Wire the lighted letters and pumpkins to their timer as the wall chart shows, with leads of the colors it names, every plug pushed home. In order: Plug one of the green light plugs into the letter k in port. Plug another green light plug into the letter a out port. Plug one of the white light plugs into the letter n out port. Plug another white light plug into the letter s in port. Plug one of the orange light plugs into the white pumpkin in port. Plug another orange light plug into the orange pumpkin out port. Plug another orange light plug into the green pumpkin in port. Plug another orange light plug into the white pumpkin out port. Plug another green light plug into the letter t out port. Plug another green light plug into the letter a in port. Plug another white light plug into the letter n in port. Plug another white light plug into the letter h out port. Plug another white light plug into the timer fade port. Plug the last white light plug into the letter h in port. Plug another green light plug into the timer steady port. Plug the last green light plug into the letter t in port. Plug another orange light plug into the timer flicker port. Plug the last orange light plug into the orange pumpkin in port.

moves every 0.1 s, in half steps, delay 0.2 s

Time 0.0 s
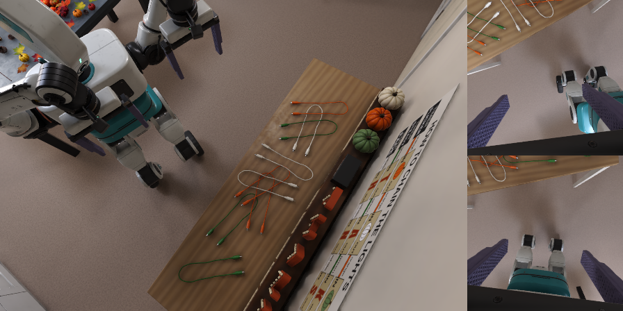C570 R403668322500600500419500442128e333626322 L455667380500600500419500442128e438629447

hold
R500494500 L500494500
R500482500e500482500 L500480500e500482500
R500466500e500464500 L500464500e500464500
R500452500e501456502 L500454500e499456498
R500450500e503460503 L500452500e499456496
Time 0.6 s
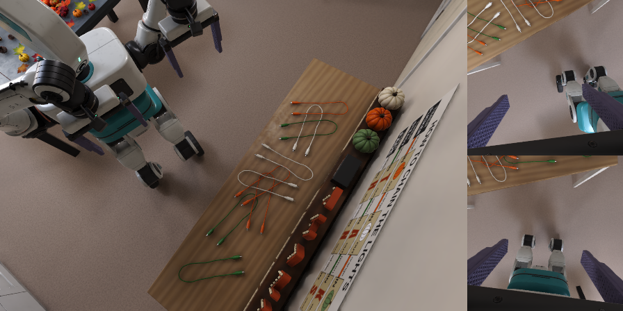C570 R403664322500600500419500442128e333623322 L455662380500600500419500442128e438625447

R500456500e503460501 L500456500e499458498
R500464500e499460498 L500464500e501460502
R500476500e494460496 L500476500e502466506
R500490500 L500490500
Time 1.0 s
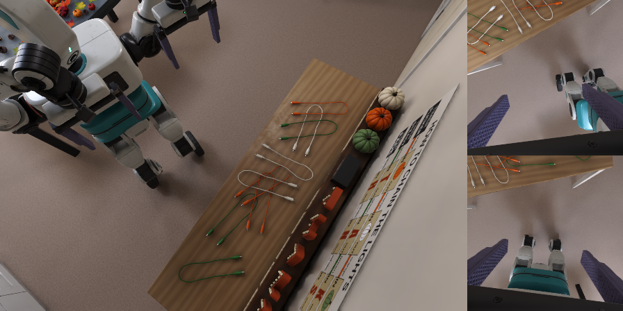C570 R403654322500600500419500442128e333614322 L455653380500600500419500442128e437616447

hold
hold
hold
hold
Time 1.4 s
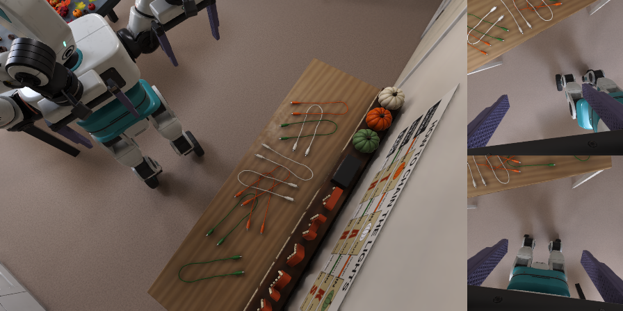C570 R403652322500600500419500442128e333611322 L455652380500600500419500442128e438614447

hold
L500500500498498501500
L499502498497494503500
L499506498495490504500
L501508496492486507500
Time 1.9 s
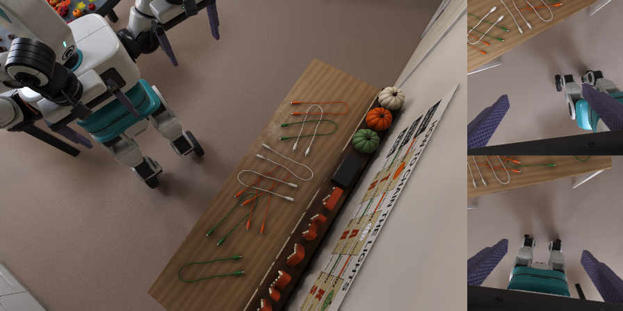C570 R403652322500600500419500442128e333611322 L455652380499600499420499440128e438614448

L499510492489480510500e497504516
L501510489487474511500e494504519
L500512487486470513500e497510522
L499514485483466518500e500516525
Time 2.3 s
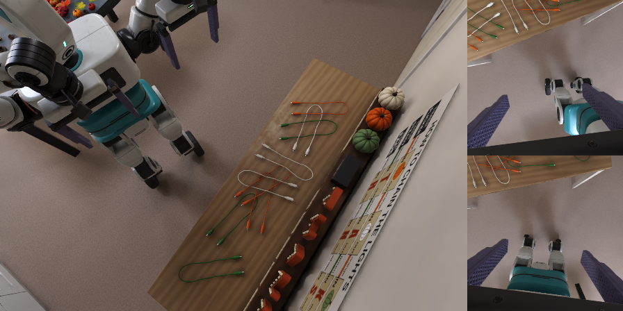C570 R403652322500600500419500442128e333611322 L455654379493599491430489429128e438615451

L499512484480460523500e499518530
L500510481477456527500e499520534
L501510477477452531500e499522536
L502506474477448537500e501526535
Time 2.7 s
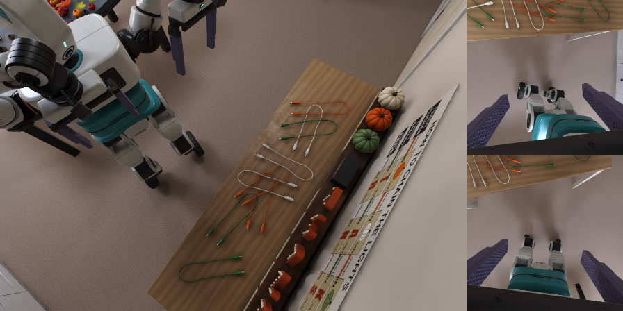C570 R403652322500600500419500442128e333611322 L455656376483596476453471417128e438618456

L505502471477444544500e502528537
L508500468477442550500e502532537
L512496466477440556500
L516490467477438565500
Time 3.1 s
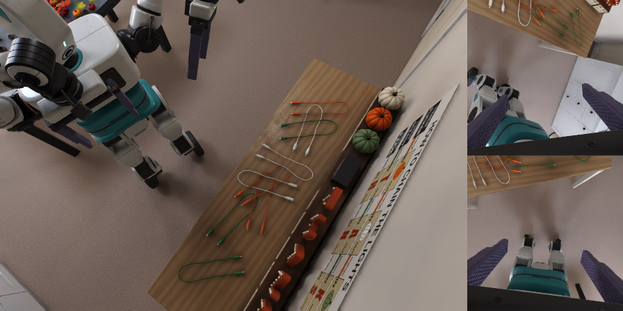C570 R403652322500600500419500442128e333611322 L456658369470579447510447416128e438625466

L523486467479438575500
L532486468481438582500e507544533
L540486469481440589500e509548533
L547488471482442597500e508552531
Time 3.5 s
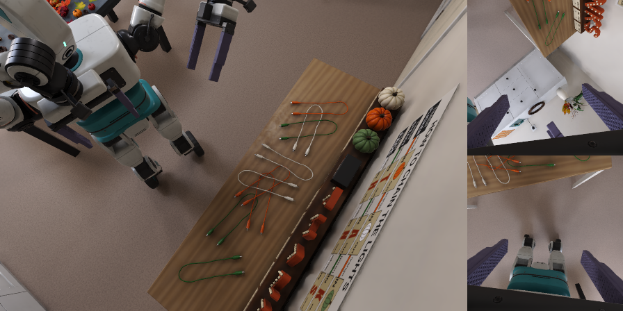C570 R403652322500600500419500442128e333611322 L460655362465554424566456439128e439632472

L555494475485446604500e511554528
L563504479485450611500e514556523
L567518480486454616500e513556521
L568534481488458622500e516560516
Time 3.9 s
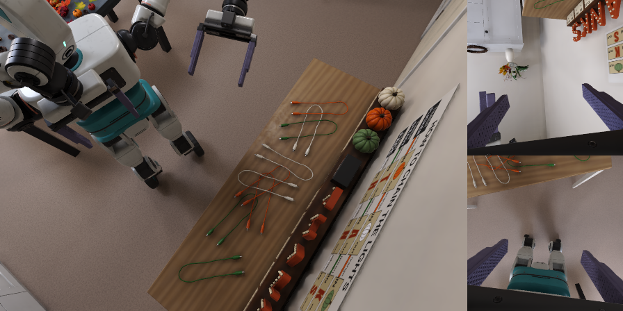C570 R403652322500600500419500442128e333611322 L471653356475519405596517478128e441643478

L566550482490464626500e516556511
L557570481493468629500e518552504
L545592478496470632500e520554502
L530610475498472632500e522552497
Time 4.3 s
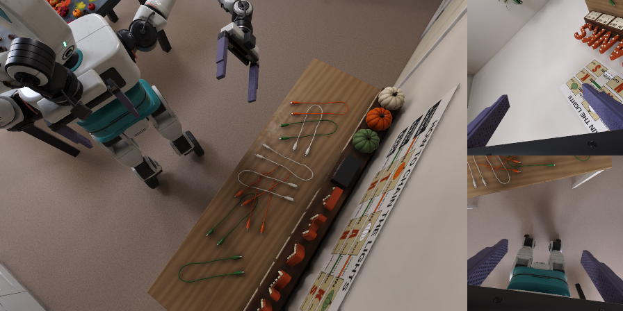C570 R403652322500600500419500442128e333611322 L486665351501498400533595498128e446659482

L516620471500472631500e525550492
L506620468502472626500e528548484
L501602466507474607500e532546476
Re503502501 L497578465510476585500e533540474
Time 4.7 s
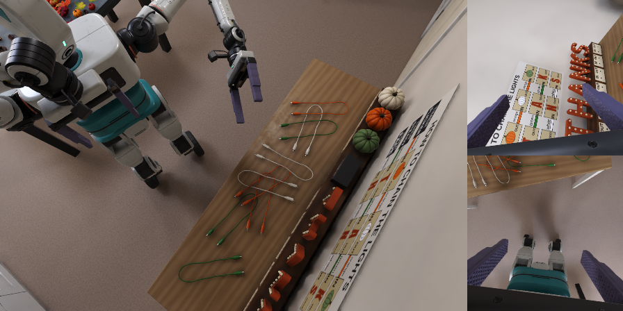C570 R403652322500600500419500442128e333611322 L491690345520509402438579495128e452670480

L487562468513478570500e535532471
Re501500502 L483554474517478562500e533524468
L470556479520482559500e531514466
Re500498500 L461552486522486554500e532508464
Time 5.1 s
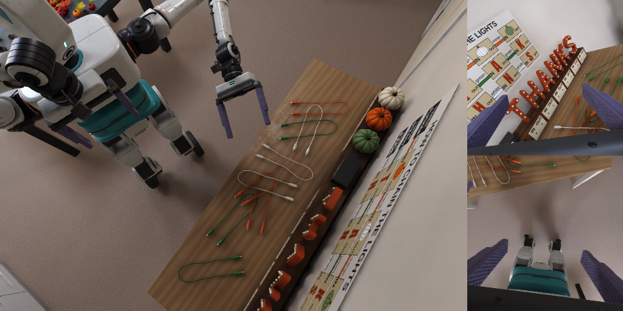C570 R403652322500600500419500442128e333611322 L488705338525532408407533486128e459678474

L458552493526486546500e528502465
L454548501529486541500e528494463
L451546512530486538500
L455538522532486532500
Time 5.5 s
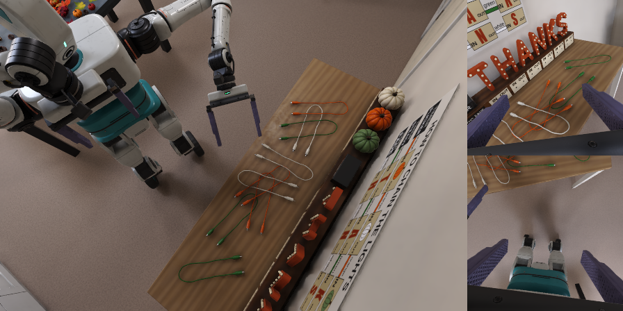C570 R403652322500600500419500442128e333611322 L479716336519556420402501478128e465678466

L459534529532486525500
L463530536532486521500e516486471
Re497496499 L467524541531486517500e514472474
L473520545530486515500e509470478
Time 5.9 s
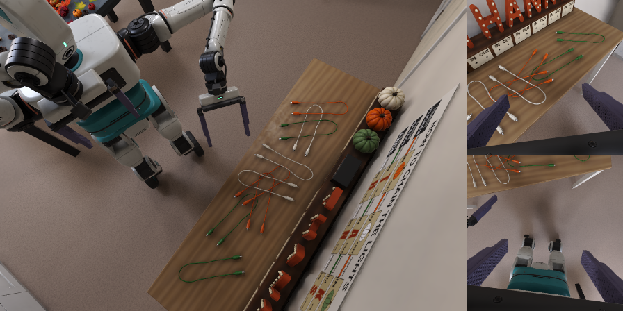C570 R403652322500600500419500442128e333611322 L470723343513577437407488466128e469676459

L476518554534482512500e509468478
L481512555532484508500e508468480
L485506549527486506500e506474485
L489504544523488505500e504478486
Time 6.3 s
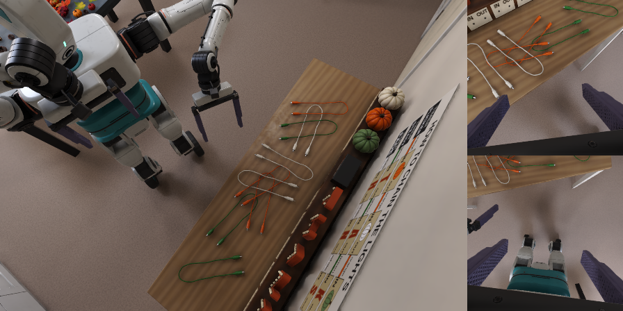C570 R403652322500600500419500442128e333611322 L465727351513588455412489455128e471672456

L494502538520490502500e502480489
L495500535517490501500e501482491
L496498531515492501500
L497498522511494501500
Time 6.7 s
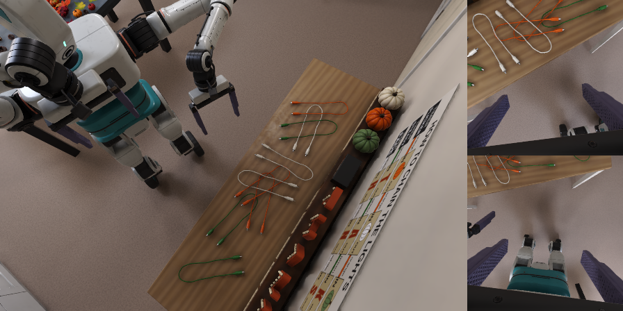C570 R403652322500600500419500442128e333611322 L463727362514595472417496445128e472666454

L499500515508496499500
L501500508
hold
hold
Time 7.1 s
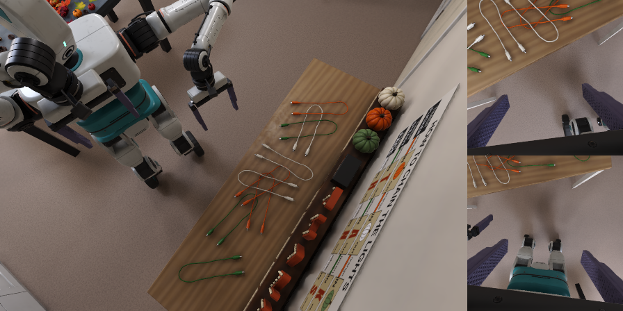C570 R403652322500600500419500442128e333611322 L463727366515596479419500442128e472665453

R489514493e484502478 L500500500
R475530481497500499500e463504458
R452552465496500495500
R433572453494500496500e411514431
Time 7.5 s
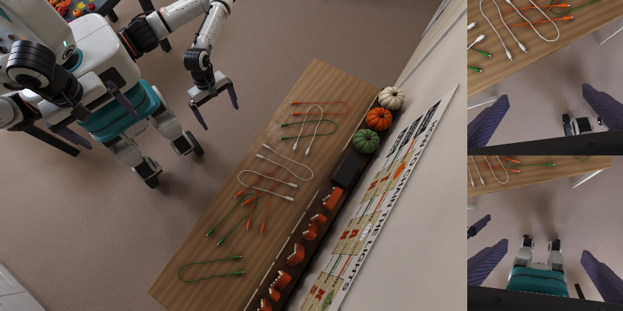C570 R402655321500600500419500442128e332611320 L463727366515596478419500442128e472665453

R423582446494500496500e405526424
R421588442494500496500
R421590442492500496500 L500500500
R419590443492500496500
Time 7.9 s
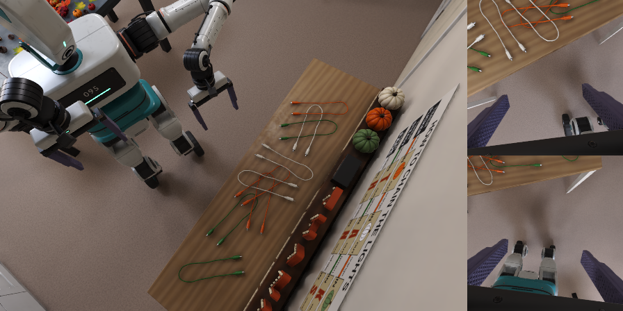C570 R385673309505600494419501442128e308616303 L463727366515596478419500442128e472665453

R419588443492500496500e406544466
R419588443492500496500e406548473
R419588443492500496500e408558476
R419590443492500496500e408574476
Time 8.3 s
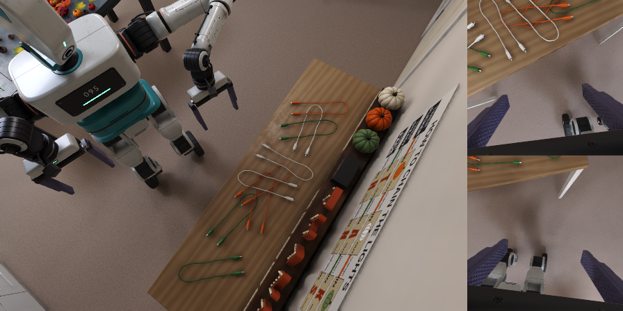C570 R367693297509599489419500442128e287626295 L463727366515596478419500442128e472665453

R419590443492500496500e407596474
R422588444492500496500
R425586445492500496500e409612499
R428578448492500496500e418614513
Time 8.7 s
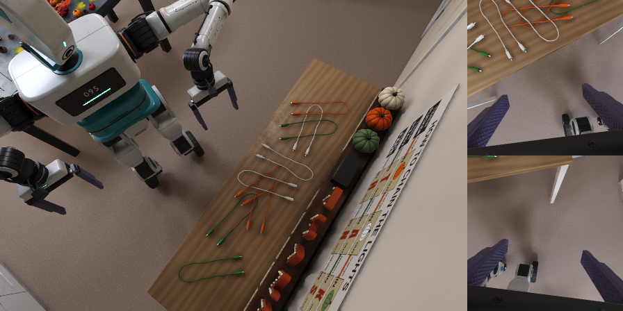C570 R349713284513598483419501441128e266646290 L463727366515596478419500442128e472665453

R444560460493502498500e441588518
R466538474e463554515
R484516489
hold
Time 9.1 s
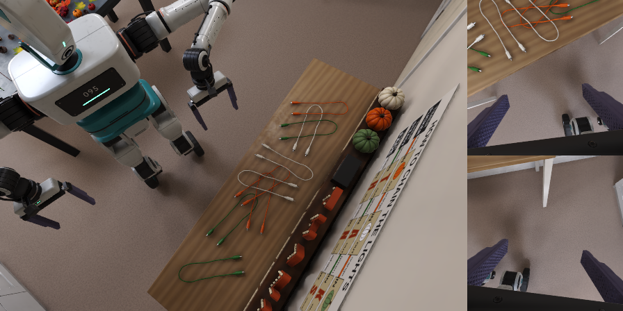C570 R337727276516597480419501442128e252666294 L463727366515596478419500442128e472665453

R499500498
hold
R500500500500500500500
hold
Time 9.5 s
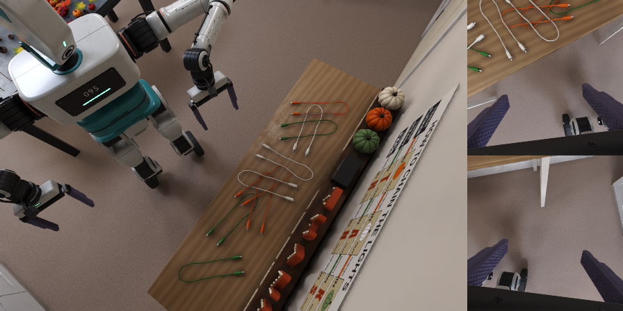C570 R337727276515597479419500442128e252666294 L463727366515596479419500442128e472665453

B500500502
B500500509
B500500520
R502500499 L501500502 B500500531
B500500540
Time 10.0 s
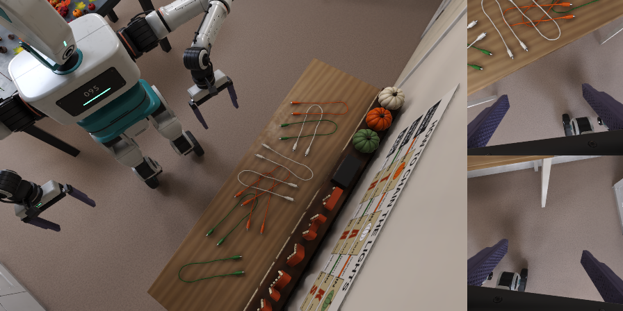C570 R340727275516597480421500439128e255666291 L464727369516596479420500440128e470665456

L501500502500498500500 B500500548
B500500556
B500500563
R503500501 B500500569
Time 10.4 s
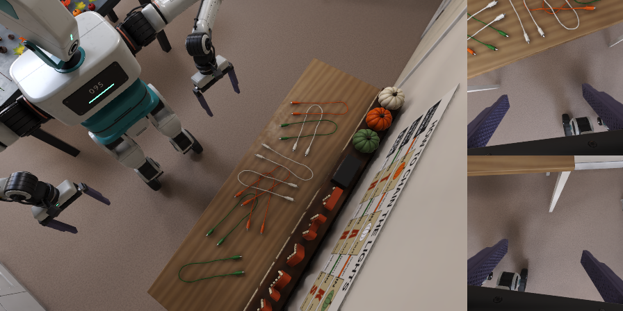C570 R358727276518597482430500429128e271666279 L466727387519597482430500428128e460665474

B500500574
B500500577
B500500578
B500500579
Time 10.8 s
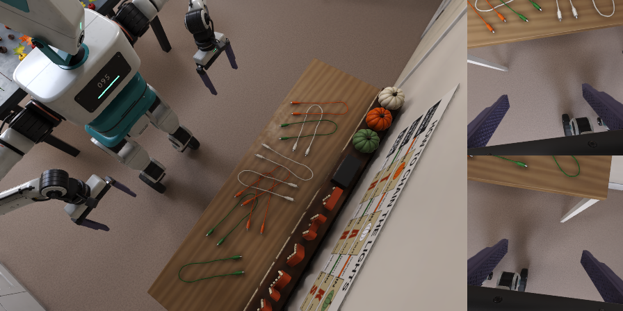C570 R384727282522597487448500415128e299666265 L465727414522596486448500415128e440665497

B500500578
B500500575
B500500571
B500500567
